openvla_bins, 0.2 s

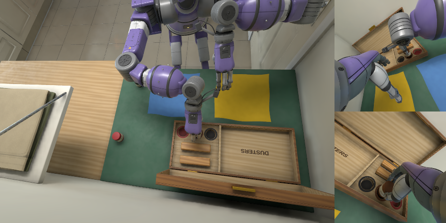R 129 81 768, 17 34 92, -12 94 -33, 33, tips 15 23 124, 24 71 125, 6 71 125, -10 42 56. L 201 -143 695, 17 34 92, -5 -93 36, 96, tips 15 12 123, 21 -106 124, 4 -106 125, -13 -107 122. Base. Camera 838, -17 -34 -92

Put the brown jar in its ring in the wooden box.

129 129 131 129 126 128 48 128 128 128 128 128 128 128 128 128 128 128 128 128 128 128 128 128 128 255 128 128 128 128 128 128 128 128 128 128 128 128 128 128 128
